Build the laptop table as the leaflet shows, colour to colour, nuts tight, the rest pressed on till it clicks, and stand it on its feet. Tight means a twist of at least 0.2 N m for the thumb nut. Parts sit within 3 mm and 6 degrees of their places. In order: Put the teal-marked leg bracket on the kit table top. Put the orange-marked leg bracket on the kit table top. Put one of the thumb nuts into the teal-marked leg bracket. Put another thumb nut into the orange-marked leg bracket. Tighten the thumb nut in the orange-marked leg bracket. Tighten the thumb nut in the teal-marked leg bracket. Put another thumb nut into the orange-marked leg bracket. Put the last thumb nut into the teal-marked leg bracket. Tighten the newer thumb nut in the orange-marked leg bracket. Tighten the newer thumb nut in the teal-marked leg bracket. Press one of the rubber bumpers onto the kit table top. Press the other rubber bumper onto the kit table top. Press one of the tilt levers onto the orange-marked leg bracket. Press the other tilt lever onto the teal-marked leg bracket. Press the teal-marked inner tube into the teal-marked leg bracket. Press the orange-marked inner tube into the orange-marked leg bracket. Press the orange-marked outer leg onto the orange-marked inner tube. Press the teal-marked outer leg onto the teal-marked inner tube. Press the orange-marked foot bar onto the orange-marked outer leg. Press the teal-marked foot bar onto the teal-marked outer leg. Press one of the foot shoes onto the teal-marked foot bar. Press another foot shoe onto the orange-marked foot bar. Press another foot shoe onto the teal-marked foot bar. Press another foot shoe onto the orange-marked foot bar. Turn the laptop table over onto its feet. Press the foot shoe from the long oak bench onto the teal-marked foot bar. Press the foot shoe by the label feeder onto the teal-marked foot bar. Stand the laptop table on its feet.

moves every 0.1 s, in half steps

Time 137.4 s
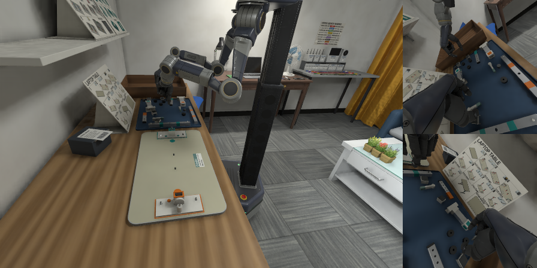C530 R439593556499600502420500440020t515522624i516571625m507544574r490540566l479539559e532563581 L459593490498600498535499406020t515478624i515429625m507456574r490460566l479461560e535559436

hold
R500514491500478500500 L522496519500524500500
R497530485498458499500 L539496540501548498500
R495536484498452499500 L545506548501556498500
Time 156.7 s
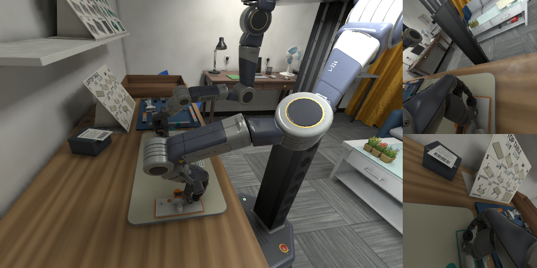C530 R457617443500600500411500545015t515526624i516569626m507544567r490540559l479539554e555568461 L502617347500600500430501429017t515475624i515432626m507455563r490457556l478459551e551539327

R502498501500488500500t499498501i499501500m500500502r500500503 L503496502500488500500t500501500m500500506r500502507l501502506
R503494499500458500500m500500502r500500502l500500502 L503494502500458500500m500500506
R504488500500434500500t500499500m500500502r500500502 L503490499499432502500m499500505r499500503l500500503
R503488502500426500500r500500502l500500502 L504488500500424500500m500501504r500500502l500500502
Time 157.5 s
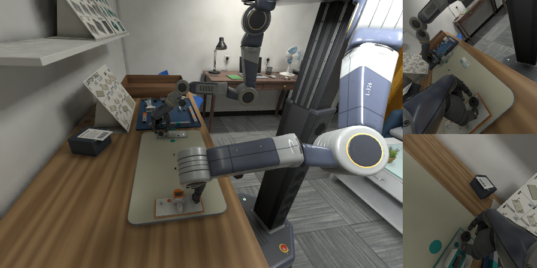C530 R457614443500600500409500459018t515524624i515570626m507543574r490540566l478539560e557568460 L503614347500600500512500401018t515476624i515430626m507456574r490459565l479461559e577551321

R502498501498410499500 L503500502500410500500r500500501
R502500501498400499500e415494526 L503500502500402500500
R500500500500390500500 L501500503500392500500
R501500503500388500500 L501498503500388500500
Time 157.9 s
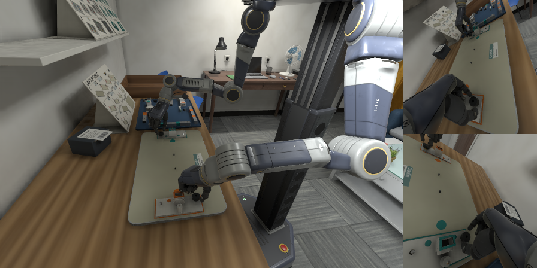C530 R457614443500600500452500412018t515524624i515570626m507543574r490540566l478539560e539567464 L503614347500600501571500429018t515476624i515430626m507456574r490460566l478461559e597564338

R502498501501388498500 L501498503498390499500
R503500502501394498500 L499500502498394499500
R503504502501400498500 L502506501498400499500
R502508501501404498500 L506512501497404498500e496490605
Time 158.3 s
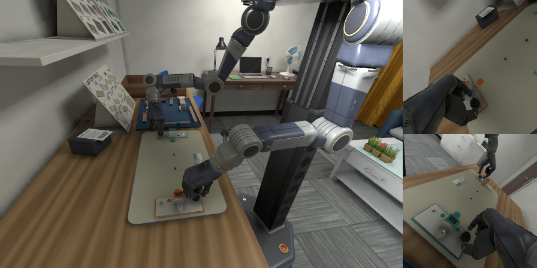C530 R457614443500600500533500406018t515524624i515570626m507543574r490540566l478539560e517558470 L502614347499600501600500505018t515476624i515430626m507456574r490460566l478461559e603568371

R503510499500406500500 L506516501497404496500e479482600
R503510499500410500500 L503516502498410499500e458472605
R502506501500442500500 L501508503497442501500
R502500501500480500500
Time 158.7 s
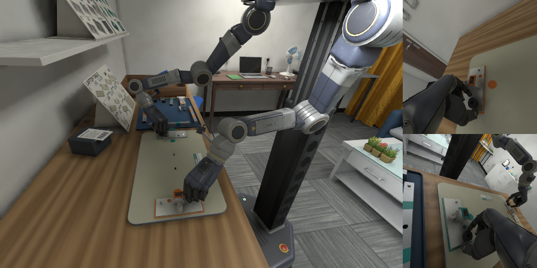C530 R456617443500600500586500450018t515524624i515570626m507543574r490540566l478539560e503549467 L502616347499600501572500570018t515476624i515430626m507456574r490460566l478461559e596563392

hold
hold
hold
hold
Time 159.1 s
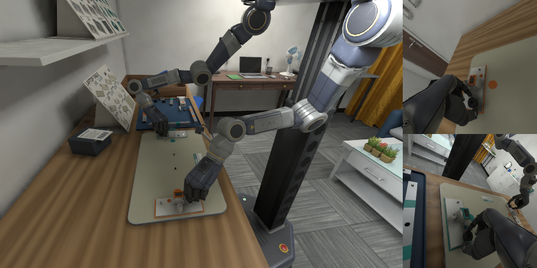C530 R457617443500600500587500451018t515524624i515570626m507543574r490540566l478539560e503548467 L502616347499600500571501570018t515476624i515430626m507456574r490460566l478461559e596563392

hold
hold
L504500500
hold
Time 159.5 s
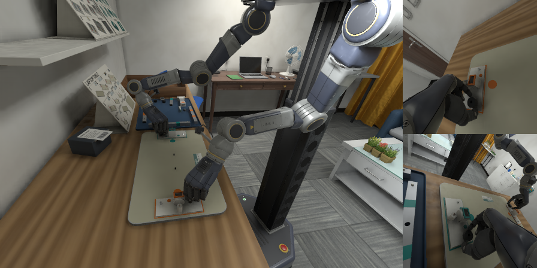C530 R457617443500600500587500451018t515524624i515570626m507543574r490540566l478539560e503548467 L502617347500600500571500570018t515476624i515430626m507456574r490460566l478461559e596563392

L504500500
hold
hold
R504500500500484500500
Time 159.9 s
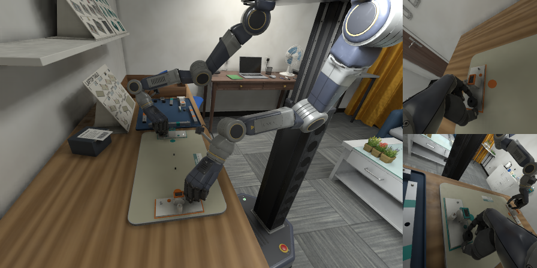C530 R457617443500600500587500451018t515524624i515570626m507543574r490540566l478539560e503548467 L503617347500600500571500570018t515476624i515430626m507456574r490460566l478461559e596563392

R507500499500472500500t500504500i500495500 L503502499t500497501i500505500
R505498498500480500500t500505500i500494500 Lt500496501i500506500
Ri500494500 Lt500495500
Rt500501500i500498500 Li500504499
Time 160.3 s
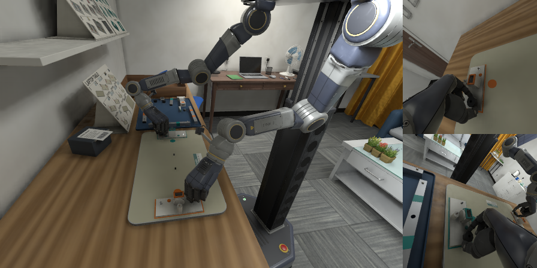C530 R457617443500600500593500463012t515527624i515565626m507543574r490540566l478539560e501547465 L503617347500600500571500570012t515473625i515435626m507456574r490460566l478461559e596563392

Rt500505499i501495498m500500499r500500499l501500499 Lt501493498i501508498m500500499r500500498l501500499
Rt500509498i501491497m500500497r500500497l501500497 Lt501490497i502511497m500500497r500500497l501500497
R503498499500506500500t500507498i501494498 L504498500500506500500t501490497i502512496r500500497
R503498499500542500500t500508498i501493498m500500497r500500497l501500497 L504500500501540498500t501490497m500500497r500500497l501500497
R503498499502582501500m500500497r500500497l501501497 L506502501501578498500t500489497i501513496m500500497r500500497
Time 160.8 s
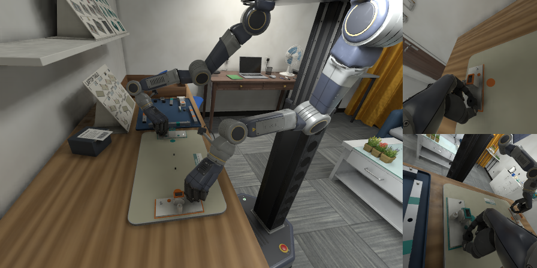C530 R457617443501600500587500451010t515528624i515563625m507543571r490540563l479539557e503549467 L503617347501600500580500560010t516471624i515436625m507456571r490460563l479460556e599565387

R504498497501596503500i501492498m500500497r500500497 L506498501502594501500t500486496i502516495m500500497r500500497l500500498
R504498497499596502500t503506499i501493499m500500497r500500497l500500498 L502498501502594501500i503518494m500500497r500500497l500500498
R503498499500600500500t503507499m500500497r500500497l500500498 L502498501502596501500m500500497l500500498
R502500501500608500500t503508498i501493498m500500497 L503498499502604501500t501486496m500500497r500499497l500499498e485498362
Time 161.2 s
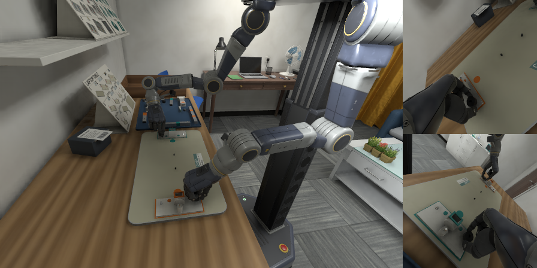C530 R457617443500600500539500408010t514528624i516563625m507544568r490540560l479539554e521560469 L503617347500600500600500502009t515470624i515436625m507456567r491460560l479460554e602568365

R502500501500612500500t503509498i501492498m500500497r500501498l500501498 L504500500502610501500i503517495m500500497l500499498
R504500500500614500500i501491497 L505500498501610498500i502515496
R504500500502614501500t503509498i501489497m500501498l500501499 L505500498501608498500t502486496m500499498r499499499l500499499
R503500502502606501500t503510497i501488496r499501499l500501499 L505500498503602499500t502488497i503514496
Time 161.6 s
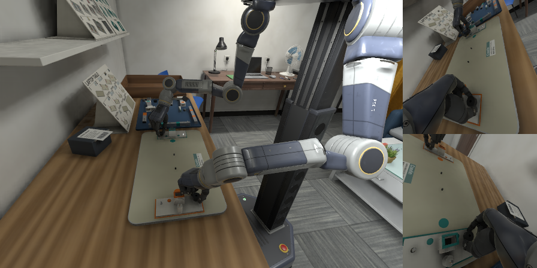C530 R457617443501600500445500417009t515529624i515564625m507544564r490541557l479541552e545568462 L503617347500600499560499420009t515470624i515436626m507456564r490459557l479459552e592561332

R503500502502600501500t503510497i502487496 L504498497503596499500t501490497i502513496r499499499l500499499
R503498502502590501500r500501499l500501499 L503498499502586501500t501493498i502511497r500499499
R502498501501578503500t501511497i502485495r500501499 L503500499500576500500t501494498i501510497
R503500499502574501500t501513497i502484495 L504500497500572500500t500494499i501509498r500499499
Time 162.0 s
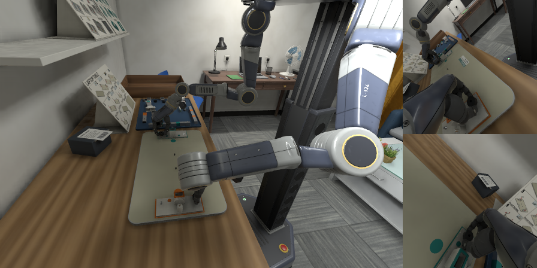C530 R457617443500600500404500472009t516529624i515564625m507545563r490542556l478542551e559568460 L503617348500600500497500400011t516471624i515436626m507455563r490458556l478458551e572550322

R503500499500574500500t501509498i501489497r500501499 L504498497500570500500t500493498i501509497
R503500499500574500500t501511497i502487496 L504500497498570499500t500491498i502512497r500499500
R503500499500572500500t502509498i502489497m500501499 L504500497498570499500t500492498i502511497e425458520
R500498500502562501500t501507498i501491497 L503498499498558499500t500491498i502512497
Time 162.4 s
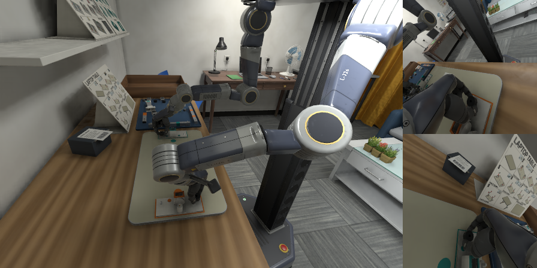C530 R457617443500600499402500521009t515530624i515564625m507545563r490543556l478542551e558568461 L503617348500600501451500413010t515471624i515436626m507455563r490457556l478458551e556542325

R502498501502546501500t502506499i501492498 L503498499498542499500t500492498i502510497
R503498499500526500500t500503499i500497499m500499500 L504498497500524500500t500497499i500504499
R503498499t500501500i500501500m500499501 Lt500501500i500499500
Rt500499500i500502500 Lt500502500i500498500
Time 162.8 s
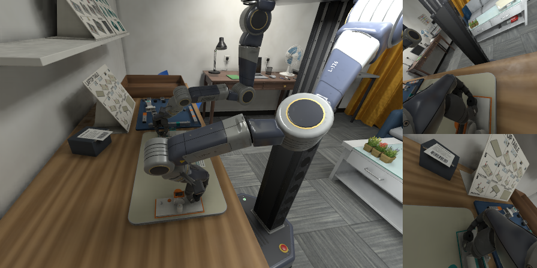C530 R457617443500600500412500548011t515528624i515565625m507545563r490543555l478542551e554568461 L503617347500600501430500429012t515471624i515435626m507455563r490457556l478458551e551539327

Rt500497500i500503500 Lt500503500i500497500
Rt500496500i500503500 Lt500504500i500497500
Rt500497500 L502500501t500502500
Ri500502500m500499504r500499502l500499501 Lt500501500i500498500m500501504r500502503l500501503
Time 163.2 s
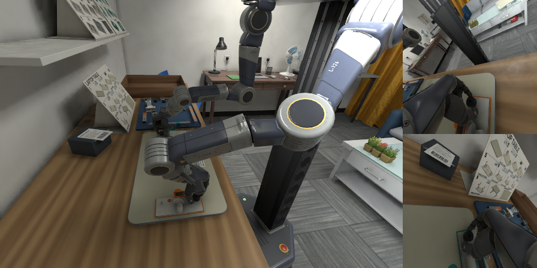C530 R457617443500600500412500548016t515525624i515568625m507545563r490543555l478542551e554568461 L503617347500600500430500429017t515475624i515431626m507455563r490457556l478458551e551539327

R502498501500498500500m499500506r500498506l501498505 L502498501500498500500t500501500m500502507r500501503
R502496501500474500500i500501500m499500506r500499504l500498504 L502494501500474500500m500502507r500502506l501502506
R502492501500442500500r500499507l501499506 L503492502500442500500m499500506r500501504l500501503
R504488500500426500500m500500502 L506490501500426500500m499500502l500500503
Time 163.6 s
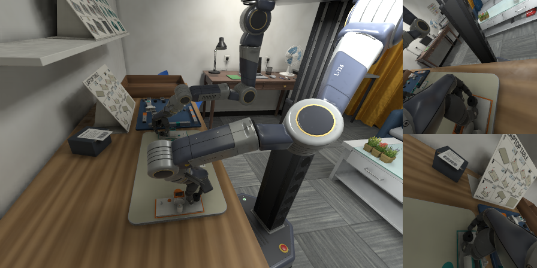C530 R457617443501600500404501527017t515524624i515570625m506544570r490541561l478540556e558568461 L503616347500600500447500415017t515476624i515430626m507457571r490459562l478460556e557542324

R504486500499424502500m500500502r500499504l501499504 L504488500500424500500m500500502r500500502l500500502e576534474
R502488501499426502500m500500502r500500502l500500502 L502490501500426500500m500500502r500500502e576534483
R499490502500426500500m500500502l500500501 L501490503500426500500r500500502e579538498
R499494502500420500500m500500502 L501494503500422500500r500500502l500500501e584542514
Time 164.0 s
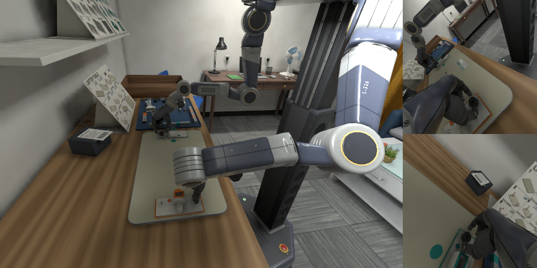C530 R457614443501600500404501471017t515524624i515570625m506544572r490540566l479539559e558569460 L503614347500600500503500400018t515476624i515429626m506457573r490459564l478460558e574550321

R501498503500414500500m500500502 L502498501500416500500m500499501
R502498501500408500500m500500502 L503500502500410500500
R503498499498398499500e413492529 L503500502500400500500l501501501
R502500501498390499500 L501500503498390499500
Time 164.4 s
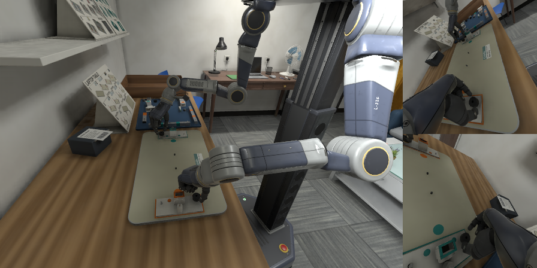C530 R457614443500600500439500421017t515524624i515570625m506543574r490540566l479539559e544568463 L503614347500600500559500419018t515476624i515429626m506457574r490459565l478460559e594562333

R502500505500388500500 L498498503497388501500
R502500501500388500500 L500498504499390502500
R502502501501394498500 L502500501500396500500
R502504501501400498500 L504508500499402497500e502494616
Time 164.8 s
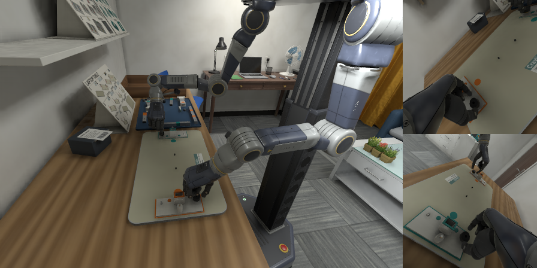C530 R457614443500600500528500404017t515524624i515570625m506543574r490540566l479539559e521561470 L503614347499600501600501502018t515476624i515429626m506457574r490459566l479461560e602568368

R503508499501404498500 L504514500497404496500e492488594
R503512499500404500500 L504516500497406498500
R503510499500416500500t500504500i500495500 L503512502498418499500t500496500i500507499
R502504501500454500500 L502506505498454499500
